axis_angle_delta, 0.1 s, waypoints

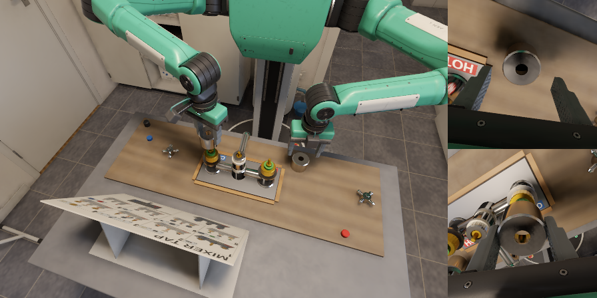R 581 -92 187, 0 0 -100, -34 -94 0, 53. L 493 182 89, 0 0 -100, -18 98 0, 74. Base. Camera 993 107 730, -56 -21 -80, -30 95 -4

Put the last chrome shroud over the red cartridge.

right position: 0.0 0.0 -0.8; gripper: 4.3
left position: -0.1 0.1 0.0; rotation: -0.86 -0.19 -0.48 0.3
base: 0.0 0.0 0.0
